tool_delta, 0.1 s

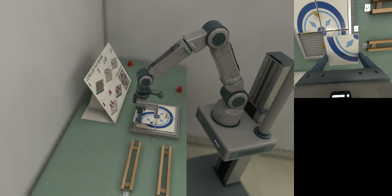R 31 817 892, -1 100 0, -13 0 -99, 99. Base. Camera 915, 5 62 78, 100 -7 0

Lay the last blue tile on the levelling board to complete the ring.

R504448503500500500489 B500500500
